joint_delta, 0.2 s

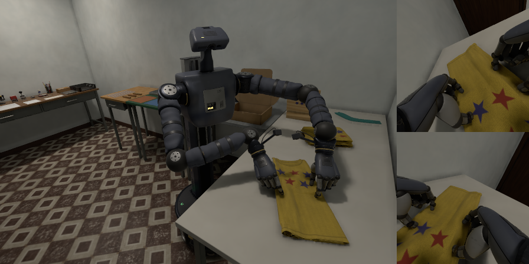R joints 52 17 -71 104 11 -91 114, 558 17 19, 27 39 -88, 83 -56 0, 37, tips 15 11 124, 15 82 125, 6 44 74, -10 40 66, -21 40 59. L joints 81 36 -94 79 87 -42 6, 637 113 17, -6 -8 -99, -78 63 0, 32, tips 15 -14 124, 15 -78 125, 6 -43 70, -10 -41 62, -21 -40 57. Torso joints 595. Base. Camera 990 -504 561, -83 38 -42, 44 89 -8

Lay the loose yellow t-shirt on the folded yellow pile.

R500499500498501501499499t500500500i500500500m500500500r500500500l499500500 L496499499497500504498497t501497500i500500501m500500503r500500502l500500501 B500500500
